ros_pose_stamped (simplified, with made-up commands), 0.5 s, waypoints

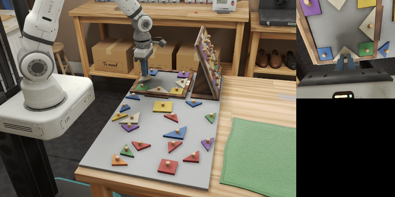R 366 295 958, 0 0 -100, 0 -100 0, 11. Base. Camera 752 -755 1504, -29 80 -52, 95 31 -5
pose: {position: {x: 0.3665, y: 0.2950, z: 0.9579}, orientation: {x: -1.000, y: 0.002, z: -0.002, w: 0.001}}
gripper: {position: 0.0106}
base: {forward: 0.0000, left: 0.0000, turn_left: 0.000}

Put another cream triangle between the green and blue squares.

pose: {position: {x: 0.3664, y: 0.2953, z: 0.9472}, orientation: {x: -1.000, y: 0.002, z: -0.003, w: 0.001}}
gripper: {position: 0.0000}
base: {forward: 0.0001, left: 0.0000, turn_left: 0.000}
